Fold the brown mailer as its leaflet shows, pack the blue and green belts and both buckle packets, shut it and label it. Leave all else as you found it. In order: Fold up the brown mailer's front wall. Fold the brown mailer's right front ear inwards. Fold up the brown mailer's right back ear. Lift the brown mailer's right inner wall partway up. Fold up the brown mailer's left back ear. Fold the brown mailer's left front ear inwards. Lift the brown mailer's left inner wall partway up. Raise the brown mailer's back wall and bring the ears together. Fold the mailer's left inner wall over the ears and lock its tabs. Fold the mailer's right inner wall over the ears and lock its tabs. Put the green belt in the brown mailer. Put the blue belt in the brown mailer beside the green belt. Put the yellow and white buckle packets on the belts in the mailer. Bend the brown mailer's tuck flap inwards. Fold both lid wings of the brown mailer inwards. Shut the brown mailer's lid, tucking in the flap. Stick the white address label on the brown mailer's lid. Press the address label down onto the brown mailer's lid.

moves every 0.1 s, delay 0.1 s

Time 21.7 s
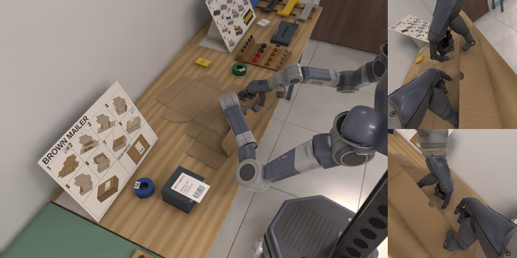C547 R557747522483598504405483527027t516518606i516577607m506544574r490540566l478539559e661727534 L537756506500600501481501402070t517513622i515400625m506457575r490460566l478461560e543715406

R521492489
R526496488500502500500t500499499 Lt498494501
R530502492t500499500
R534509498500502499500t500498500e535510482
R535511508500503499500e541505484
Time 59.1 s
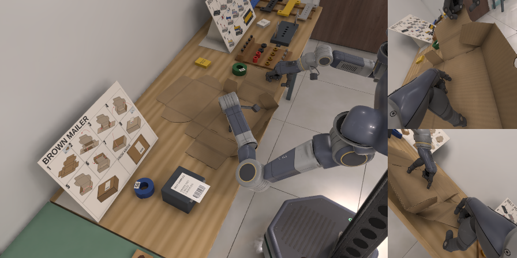C547 R586738543473596510405472514028t517517606i516576607m506543574r490540566l478539559e699718533 L537756506500600502481501402069t515513622i515400625m506457575r490460566l478461560e543716406

Lt500495501
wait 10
Li501509502
hold
hold
hold
Lt500495501
R499499500t499497502i499503502 L500517497t500489504i500511503
R499488500t499492510i499511514 L498510496t500483502i499514498
R497475500t499486516i499516517 L495501494t500481498i500513496
R488468494500494497500t500477514i500521512 L490490493t500484498i500512496
R476467486500486494500t500480507i501515504e466462543 L488479493501500500500t500487493i501511486
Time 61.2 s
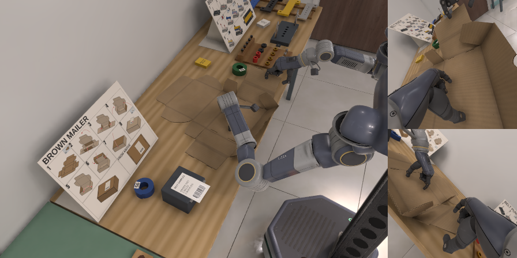C547 R584729543475596509404474511052t516502622i515595624m506543574r490540566l478539559e695713540 L535754505500600500481500402047t515496622i515413622m506457575r490460566l478461560e542715405

R464477478500479491500t501487501i500511499 L485471492502501501500t501489487i501511485
R456490472500474488500t499494499i500505499 L481471490502502501500t501488486
R452498470500472488500 L474480487504503502500t500484494i501510499m500500498r500500498l501500499
R451501470500473489500 L466491485506503503500t499498496i500500499m500500499r500500499e498496488
R457511472500478491500t500499500 L463499483507504503500t500494498i501507497m500500499e500499488
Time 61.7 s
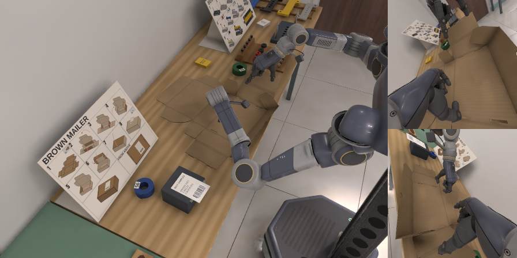C547 R561723529494600501406495465072t515488623i515606624m506543574r490540566l478539559e660694556 L522743500497600507477506403022t516479609i516427610m506456573r490460565l479461559e539710401

R466523475500485494500 L463502483508505503500t500504497i500497498m500500501r500500501e501501492
R477533480500492497500 L464503484508505504500
R486536486 L463504485508505504500i499495501
R490536489e491516491 L463506485508505504500
R490536489e491515491 L465507485507505504500
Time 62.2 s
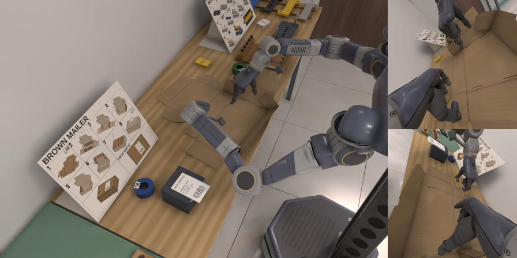C547 R548740519500600500413500452072t515488623i515606624m506543574r490540566l478539559e644698552 L500745492492597523468519407028t516483606i516424608m506456574r490460566l479461559e540711398

R491535490e491515490 L474513489505504503500
R492534490e492515490 L484520495503504503500
R495528494 L492523499501503503500
R499522497 L497522501500502502500
R501518499500500500500 L500518501
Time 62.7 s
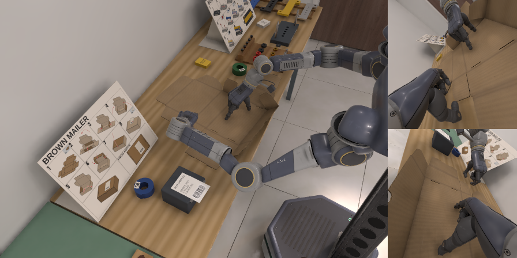C547 R544756515500600500412500452073t515486623i515606624m506543574r490540566l478539559e641705547 L491755490490595529461523411028t516483606i516424608m506456574r490460566l479461559e540711403

R502518500 L502514502499501500500
R502519501t501503501i501500500 L503510504
L503505507
R503519501t502505502 L503502507
Rt501506502i502501500 L503502506500500500500
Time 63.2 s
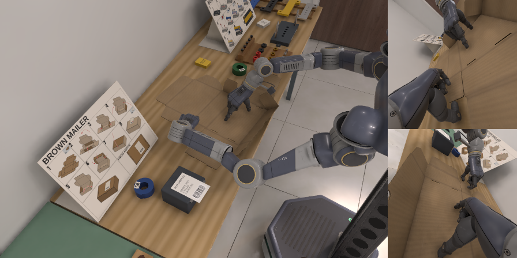C547 R543756515498600500412498452075t514484622i514605624m506543574r490540566l478539559e641706547 L493759491490595528460522411028t516483606i516424608m506456574r490460566l479461559e541711406

Rt501507502 L502501504t501500500
L501499502
Rt502508503 L501498501
Rt502509503i502501500 L501496502
Rt502510503 L501493503
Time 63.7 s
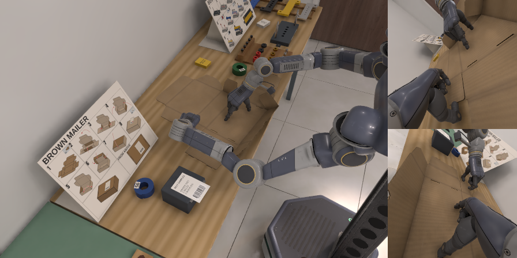C547 R543756515499600500412499452075t515484622i515605624m506543574r490540566l478539559e641706547 L493758492490595528460522411028t516483607i516424608m506456574r490460566l479461559e541712406

L502490504
Rt501511504 L503488505t501498499
L504487506e497495496
Rt501512504i502501500 L505486508
L506485510t501497499
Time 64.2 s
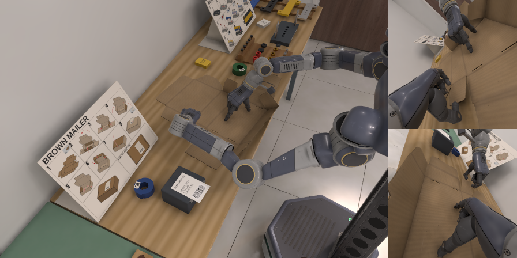C547 R543756515499600500412499452074t515485622i515605624m506543574r490540566l478539559e641706547 L494752493490595528460522411029t516484607i516424608m506456574r490460566l479461559e539710404

Rt502513504 L508484512
L510486514t501497499
Rt502513504 L511489515
Rt502513504 L510492514t501497499
Rt502514504 L501497503t501498499
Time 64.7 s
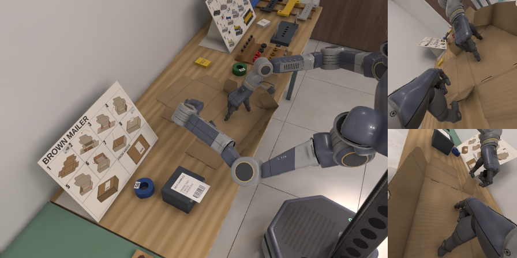C547 R543756515499600501412499452074t515486622i515606623m506543574r490540566l478539559e640706547 L498743498489595528460522411027t516482606i516424608m506456574r490460566l479461559e538708405

L491502489
L483517480
L481533478t499502501
Rt501514504 L487535486t499502501
Ri501499501 L496528497
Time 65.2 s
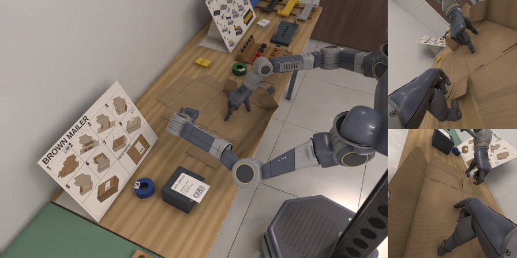C547 R543756515499600501412500452074t515487623i516607623m506543574r490540566l478539559e640705547 L491754490490595529460522411027t516482606i516424608m506456574r490460566l479461559e539710405

L503517505e502502503
Ri501498501 L506506510
Rt501515504 L507500512
L508499513
L507493510
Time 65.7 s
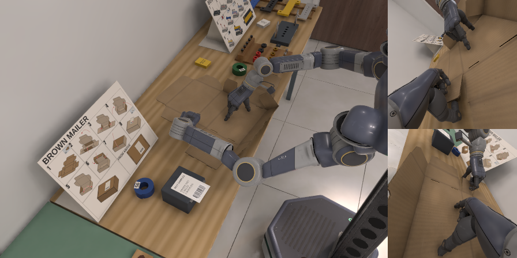C547 R543756515499600501412500452073t515487623i515607623m506543574r490540566l478539559e640705547 L494758495490595528460522411027t516482606i516424608m506456574r490460566l479461559e540711407

Ri501497501 L504486507
Rt501516504 L504482507
L506481510
L508482513
L510484515
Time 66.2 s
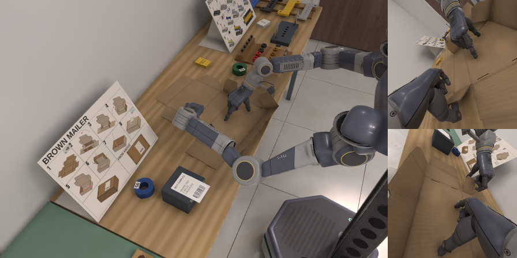C547 R543756515499600500412500452074t515486623i515607623m506543574r490540566l478539559e640705547 L498748500490595528460522411028t516483607i516424608m506456574r490460566l479461559e539709407

Rt501517504i501496501 L511488517
L512491518e498496505
L513495519e499497506
Rt501518504i501495502 L513498520e501499509
Ri502494502 L513503520e502500510
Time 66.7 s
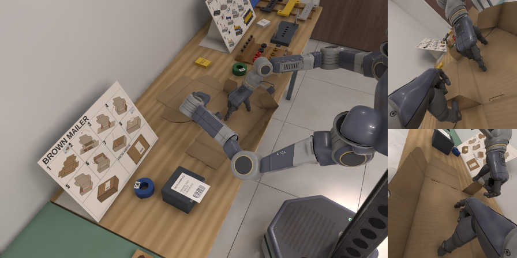C547 R543756515499600500412500452074t515486622i515607623m506543574r490540566l478539559e640705547 L505744509490595528460522411028t516483607i516424608m506456574r490460566l479461559e539708410

Ri502492502 L513506520t500500499
Rt502519504i502490503 L512511518
Ri501488504 L511514517
Ri501486504 L509517515
Rt501520505i501485504 L508519512
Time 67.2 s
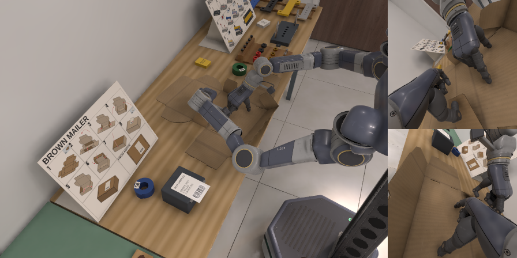C547 R543756515499600500412499452074t515486622i515606623m506543574r490540566l478539559e640705547 L512749519490596528460522411027t516482606i516424608m506456574r490460566l479461559e541709417

Rt501521505i501485504 L505518508
L502512505t500501500
L498498498
Rt501522505 L494484492
L489478486
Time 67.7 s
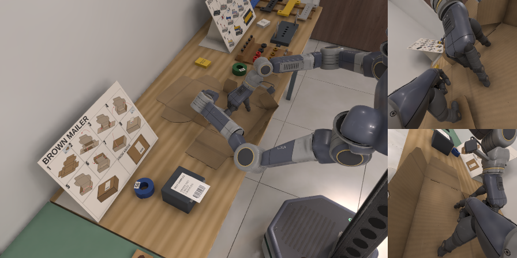C547 R543756515499600500412499452074t515486622i515606624m506543574r490540566l478539559e640706547 L513751520490595528460522411028t516483606i516424608m506456574r490460566l479461559e542710418

Rt501523505 L486480482e493493485
L484486479e493494484
L484492478e495496486
L484497479
Rt502523505 L485500482
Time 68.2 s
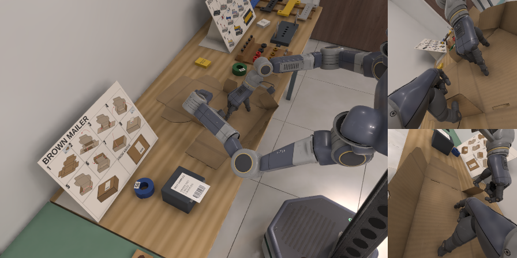C547 R543756515499600500412499452074t515486622i515606623m506543574r490540566l478539559e640705547 L505744509490595528460522411028t516483606i516424608m506456574r490460566l479461559e539708410

L491502489
Rt502524505
L499501500
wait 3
L499501501
L498502502
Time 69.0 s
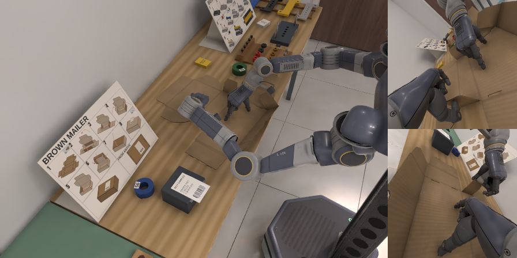C547 R543756515499600500412499452073t515486623i515606623m506543574r490540566l478539559e640705547 L502744506490595528460522411028t516483606i516424608m506456574r490460566l479461559e539708409

hold
Rt502524505
hold
Rt502525505
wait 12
Rt501525505i502485504
hold
hold
hold
hold
hold
hold
hold
hold
Ri501485504
hold
Rt501524505
hold
hold
hold
hold
hold
hold
hold
hold
hold
hold
hold
L500499500
L500488500
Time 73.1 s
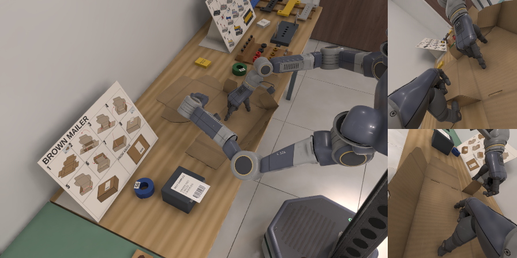C547 R543756515499600500412499452073t515486623i515606624m506543574r490540566l478539559e640705547 L502744506490595528460522411028t516483606i516424608m506456574r490460566l479461559e539708410

L501477497500498500500
L510478486500491498500
L521486474500483496500e508516456
L529493465500478495500
L534498460500475495500
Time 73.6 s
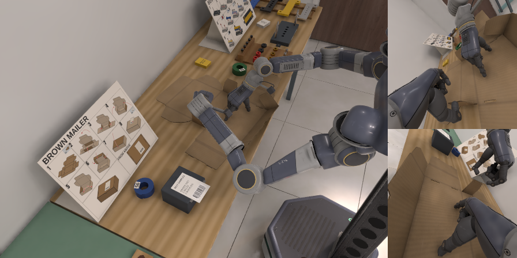C547 R543756515499600500412499452073t515487623i515606624m506543574r490540566l478539559e640705547 L509735498488596526477523405028t516483606i516424608m506456574r490460566l479461559e540710399

L537500458501473494500
L539501457501472493500
L539501456500472493500
L538502455499472493500e554531482
L534505460499474494500e555527491
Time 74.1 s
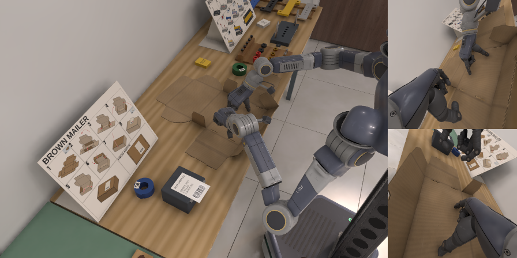C547 R543756515499600500412499452073t515487623i515606624m506543574r490540566l478539559e640706547 L529735473486597521530524408028t516483606i516424608m506456574r490460566l479461559e561728377

L526509468499480495500
L521513474498484495500e551519503
L516518480498487496500e539507492
L508530490498492498500e516490470
L501541497e497479459
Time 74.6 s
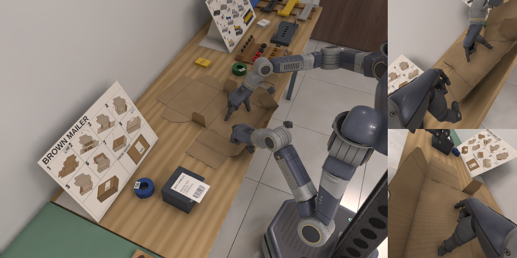C547 R543756515499600500412499452073t514487623i515606623m506543574r490540566l478539559e640705547 L542742458487598516562521424028t516483606i516424608m506456574r490460566l479461559e591737369

Rt502523505 L495536503e488483473
L488522508500501499500e483491491
L482503511500504499500e476496505
Ri502486504 L478489513499507499500e468497513
L477485519498511498500e455490516
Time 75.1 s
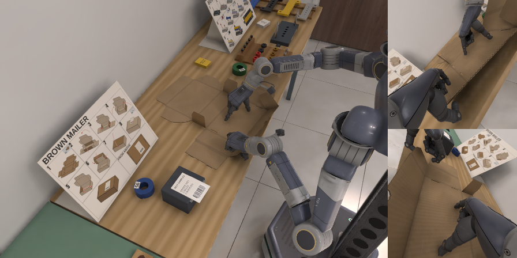C547 R543756515499600500412499452073t515487623i515606624m506543574r490540566l478539559e640706547 L535750462489598515558519421028t516483606i516424608m506456574r490460566l479461559e579732364

L478486526497515498500
Rt503523505 L484488529497517499500
L492491530498517499500t500499500
L500493529497517499500
L506495529497517499500
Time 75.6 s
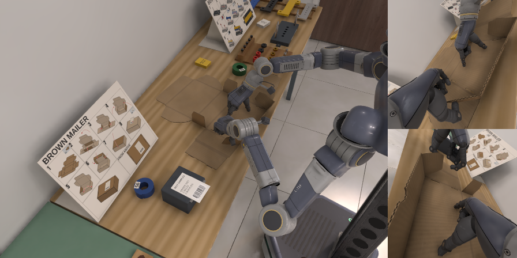C547 R543756515499600501412499452073t515487623i515605624m506543574r490540566l478539559e640706547 L529744475495599512534513407028t516483607i516424608m506456574r490460566l479461559e558723372

L512497527496517499500
L517499524494517499500
L523501520492518499500
L528503515490519499500
L529506511490518500500
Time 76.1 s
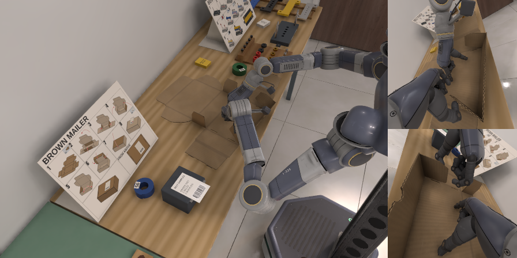C547 R543756515499600500412499452073t515487623i515605624m506543574r490540566l478539559e640705547 L541743487499600498497498400028t516483607i516424608m506456574r490460566l479461559e542712388

L528509507490516501500t501500499e489487522
L524510505491515501500e491488520
L519511504492514501500
Rt502523505 L516511501493512501500
L514509499495509501500
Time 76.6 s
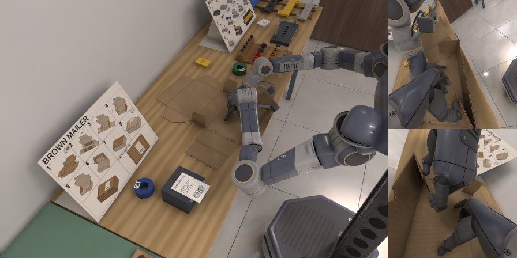C547 R543756515499600500412499452073t515487623i515605624m506543574r490540566l478539559e640705547 L553748489494598483469482407027t517482606i516424608m506456574r490460566l479461559e538707399

L511507497497505501500
L506504498500501500500
L491497501503494499500t500501500
L477489502507487498500
Rt501522504 L468485498510482497500t499501500
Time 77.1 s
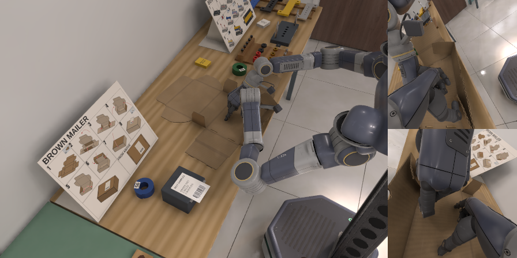C547 R543756515499600500412499452073t515487623i515606624m506543574r490540566l478539559e640705547 L552747489496599485474485405028t517482606i516424608m506456574r490460566l479461559e538708397

L464486493512478498500e509510469
L465489486514477499500e515514464
L469493481513477500500e522518463
Rt501523505 L475498478510479501500e525519468
L482499477507483501500e523516473
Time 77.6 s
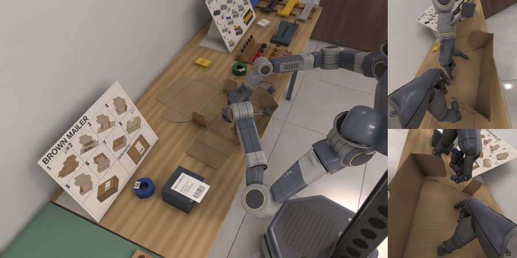C547 R543756515499600500412499452073t515486622i515605624m506543574r490540566l478539559e640705547 L535742481498600508516508402028t516483606i516424608m506456574r490460566l479461559e548716379

Rt501524505 L486492479503490500500
L486486480501495500500
L483494470502492501500
L481507459503486502500
L481517455504482502500e548520471
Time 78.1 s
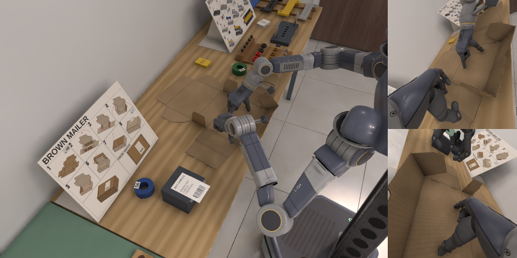C547 R543756515499600500412499452073t515487623i515605624m506543574r490540566l478539559e640706547 L526739465494599514535515408028t516483606i516424608m506456574r490460566l479461559e560721366

L482522458504482501500e550518477
Rt502524505 L486526468502484501500e540513485
L490529479499487500500e530511494
L493528486499490499500e523510500
Rt502523505 L495523491499492499500e518509502
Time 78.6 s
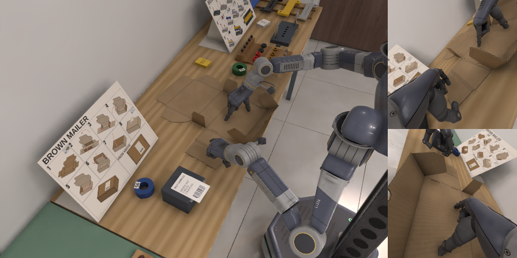C547 R543756515499600500412499452073t515487623i515605624m506543574r490540566l478539559e640705547 L520753450489598515559519422028t516483606i516424608m506456574r490460566l479461559e580729359

L496513495e510506503
L498505499499499500500e503502501
hold
hold
L498505501
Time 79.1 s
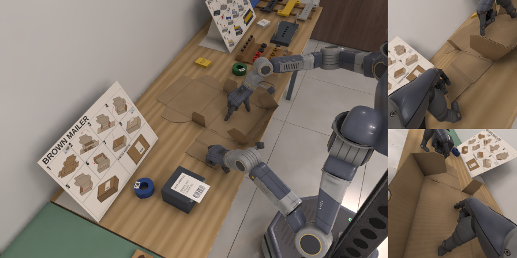C547 R543756515499600501412499452073t515487623i515605624m506543574r490540566l478539559e640705547 L519756448489598514562518424028t516483606i516424608m506456574r490460566l479461559e583730359

L496510501
L496510501
L497508502
L495505504
L493505506t501500500
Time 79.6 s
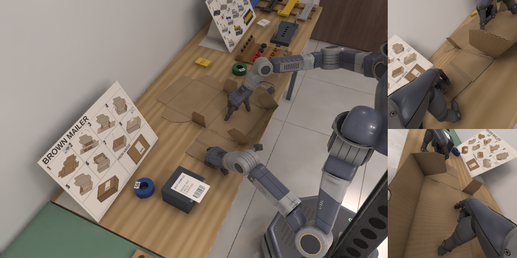C547 R543756515499600501412499452072t514487623i515605624m506543574r490540566l478539559e640705547 L518759449489598514562518424028t515483606i516424608m506456574r490460566l479461559e583731360

L492505505
Rt503522505 L493504504
L495503503
L496502503
L497500503499500501500
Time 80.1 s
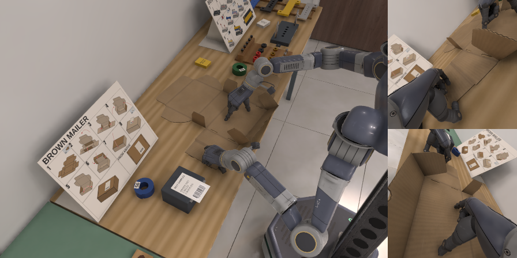C547 R543756515499600501412499452072t515487623i515605624m506543574r490540566l478539559e640705547 L516759450489598513562517424028t517483607i516424608m506456574r490460566l479461559e580730361

L497498503
L497493503498500502500
L498489504497500503500t499498499
L499484505496500503500
L500480507495500504500t499497499
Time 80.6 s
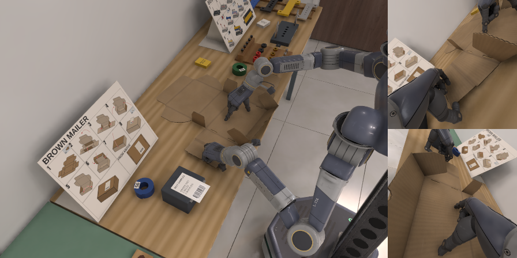C547 R543756515499600501412499452072t515487623i515605624m506543574r490540566l478539559e640706547 L515754451485599508562516423029t517484607i516424608m506456574r490460566l479461559e576730362

Rt503521504 L502476511493500505500
L505472513492500506500t499496498
L508471517491500507500t499496498
L510472519490500507500t499498499
L512475520491500506500t500501500e462483524
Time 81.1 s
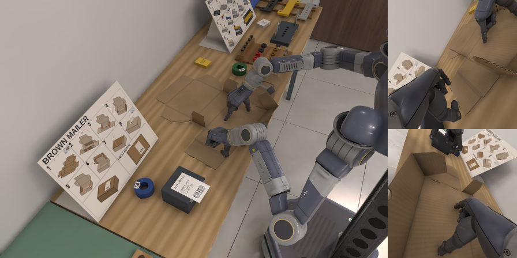C547 R543756515499600501412499452073t515487623i515605624m506543574r490540566l478539559e640705547 L519739457474596493560511421026t515481606i516424608m506456574r490460566l479461559e561725370

L513480517492500505500
Rt502522505 L510493503496500502500t501502501
L506507488503500498500
L500518482511504496500e548523471
L496523483517508494500e563525467
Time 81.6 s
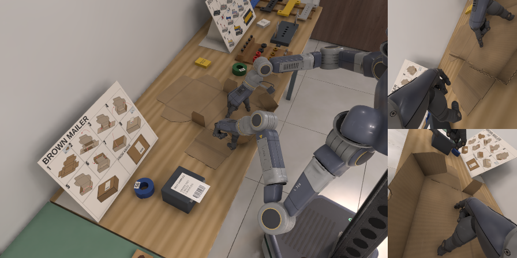C547 R543756515499600500412499452073t516487623i515605624m506543574r490540566l478539559e640705547 L523738456472596494558512419028t516483607i516424608m506456574r490460566l479461559e564726369

Ri503486504 L494524485519509494500e560512466
L493524485520508494500e547497466
L492532486514501495500e535498479
L490541487505494495500
L489532496500493496500
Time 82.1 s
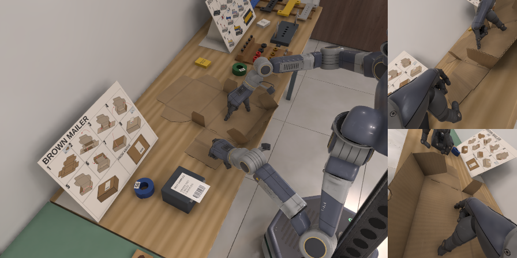C547 R543756515499600501412499452072t515487623i515605624m506543574r490540566l478539559e640705547 L520754449482596522555529422028t516483607i516424608m506456574r490460566l479461559e587729356

L487515504498496498500
L485505509
L485501511500500500500
L488494511501501501500
L492486511502503502500t499498499
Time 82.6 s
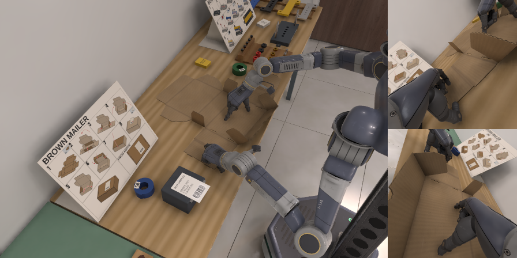C547 R543756515499600501412500453072t515488623i514606624m506543574r490540566l478539559e640705547 L514757452483596521558527423030t516485608i516424608m506456574r490460566l479461559e581731361

Rt501520504 L498475513501506503500
L504468513500507503500
L510466514499508503500
Ri505486504 L514466517498508502500
L517469522498509501500
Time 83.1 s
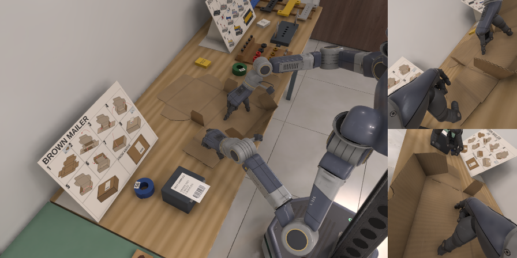C547 R543756515499600501412500453072t516488623i514606624m506543574r490540566l478539559e640705547 L517740460481596523546529416027t516482606i516424608m506456574r490460566l479461559e570725361

L519472526498509501500
L522476529497509501500e468485514
L524481531497509501500e468485519
Rt500519504i505486504 L524487533497508501500e472488523
L524492533498508500500e475490527
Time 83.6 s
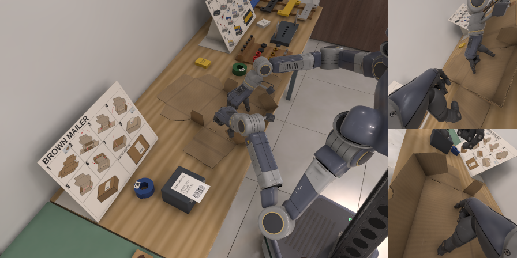C547 R543756515499600501412500453072t516488623i514606623m506543574r490540566l478539559e640705547 L529728475483596520530525408027t516482606i516424608m506456574r490460566l479461559e553717370

Rt500518504i506486504 L523497532498508500500e479492527
L521501530498507501500e484494527
L517503524498506501500
Rt499517504 L511504515499504500500
Ri505486504 L497501497501499500500
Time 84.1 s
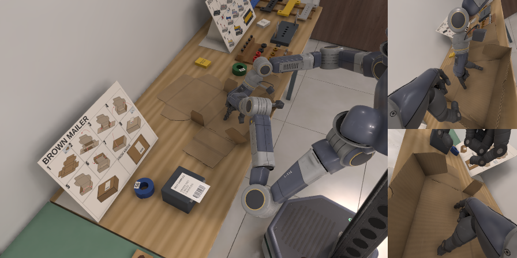C547 R543756515499600501411499454072t516487623i515606624m506543574r490540566l478539559e640705547 L539728489484597518519521404027t516482606i516424608m506456574r490460566l479461559e545714382

L484497478502495499500
Rt498517504 L475498466503492499500
L471504462503490499500e524508466
L473510464503491499500e527509469
L477514467502492499500e529511474
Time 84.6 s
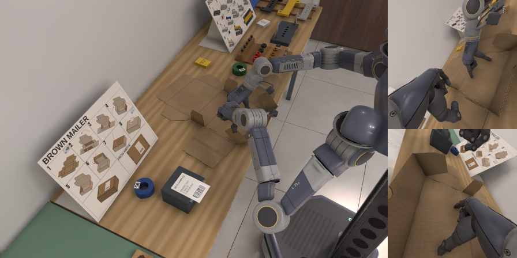C547 R543756515499600501411499454072t516487623i515605624m506543574r490540566l478539559e640705547 L527729472483596521533526409027t516482606i516424608m506456574r490460566l479461559e555718368

L484516471502493499500e529512480
Rt498516504 L490516475502494499500e529512485
L498515477501494499500e530511486
L505514478500495500500
L505509486500498500500
